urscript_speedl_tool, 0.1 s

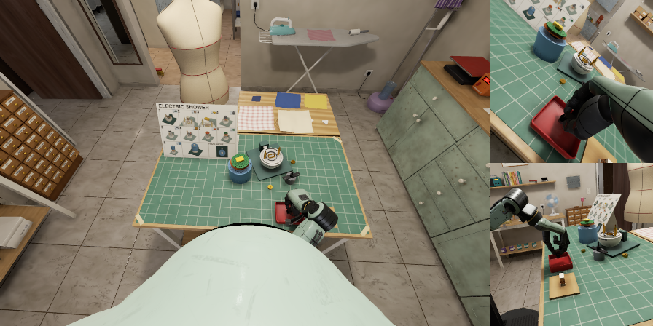R 206 818 332, -1 100 0, -12 0 99, 11, tips 20 40 148, 31 70 150, 8 70 150, -13 51 67. Camera 1750, 0 81 58, 100 0 0

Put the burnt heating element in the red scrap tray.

speedl(in_tool([0.003, -0.004, 0.076, 0.00, 0.00, 0.00]), a=5)
rq_move(255)
set_thumb([0.000, 0.000, 0.000])
set_index([0.000, 0.000, 0.000])
set_middle([0.000, 0.000, 0.000])
set_ring([0.000, 0.000, 0.000])
